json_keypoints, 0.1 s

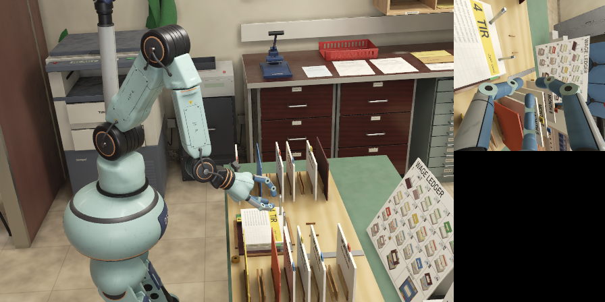R 441 -133 210, 78 19 -60, 57 -62 54, 25, tips 0 -20 146, 18 10 147, -18 11 146. Base. Camera 309 -1528 1058, 1 90 -44, 100 -4 -5
{"arm": {"points": [347.5, -156.3, 282.1, 427.8, -119.4, 197.8, 453.6, -147.4, 222.2], "thumb": [0.0, -20.3, 146.5], "index": [18.0, 10.2, 146.6], "middle": [-17.8, 10.8, 146.3]}, "base": [0.0, 0.0, 0.000]}

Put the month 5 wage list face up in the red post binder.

{"arm": {"points": [370.1, -164.7, 303.8, 442.7, -141.7, 208.3, 469.0, -170.1, 232.3], "thumb": [0.0, -20.4, 146.5], "index": [17.7, 10.4, 146.6], "middle": [-17.8, 10.7, 146.4]}, "base": [-0.1, -0.2, 0.000]}
